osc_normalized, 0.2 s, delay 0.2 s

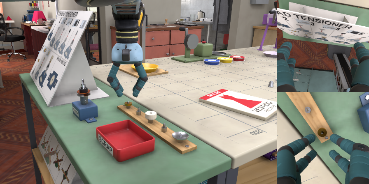R 554 -18 55, 0 0 -100, -78 62 0, 26, tips 19 -21 131, 19 21 131, -19 21 131, -19 -21 131. L 499 313 329, 0 0 -100, 0 -100 0, 112, tips 19 66 131, 19 -66 131, -19 -66 131, -19 66 131. Camera 151 -556 272, 60 73 -32, 77 -63 0

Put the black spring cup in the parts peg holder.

[-0.202, 0.077, 0.159, 0.001, -0.007, -0.088, 0.53, 0.000, 0.000, 0.000, 0.000, 0.000, 0.000, 0.000, 0.000, 0.000, 0.000, 0.000, 0.000, 0.000, 0.000, 0.000, 0.000, 0.000, 0.000, -1.00, 0.000, 0.000, 0.000, 0.000, 0.000, 0.000, 0.000, 0.000, 0.000, 0.000, 0.000, 0.000]
